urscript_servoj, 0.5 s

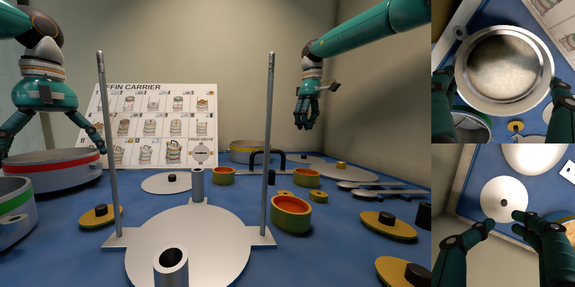R joints 117 79 -98 50 -70 90 73, 579 -529 128, 1 0 -100, -19 98 0, 24, tips 0 -21 146, 12 20 147, -12 20 147. L joints 113 51 -80 72 -81 89 -24, 606 156 76, 0 0 -100, 34 -94 0, 126, tips 0 78 144, 12 -75 145, -12 -75 145. Torso joints 413. Base. Head -22 9. Camera 187 -34 151, 92 -36 -16, -37 -93 0
servoj([2.0374, 1.3818, -1.7056, 0.8668, -1.2245, 1.5728, 1.2750]) # right
rq_move(207) # right
set_thumb([0.000, -0.021, 0.146]) # right
set_index([0.012, 0.020, 0.147]) # right
set_middle([-0.012, 0.020, 0.147]) # right
servoj([1.9646, 0.8901, -1.3876, 1.2600, -1.4222, 1.5555, -0.4214]) # left
rq_move(0) # left
set_thumb([0.000, 0.078, 0.144]) # left
set_index([0.012, -0.075, 0.145]) # left
set_middle([-0.012, -0.075, 0.145]) # left
set_torso([0.413])
set_base([0.000, 0.000, 0.0000])
set_head([-0.3757, 0.1592])

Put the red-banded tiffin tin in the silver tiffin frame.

servoj([2.0363, 1.3825, -1.7057, 0.8679, -1.2241, 1.5717, 1.2751]) # right
set_index([0.012, 0.020, 0.146]) # right
set_middle([-0.012, 0.020, 0.146]) # right
servoj([2.1249, 0.8631, -1.3240, 1.3391, -1.3279, 1.7106, -0.2381]) # left
rq_move(11) # left
set_thumb([0.000, 0.043, 0.152]) # left
set_index([0.012, -0.048, 0.153]) # left
set_middle([-0.012, -0.048, 0.152]) # left
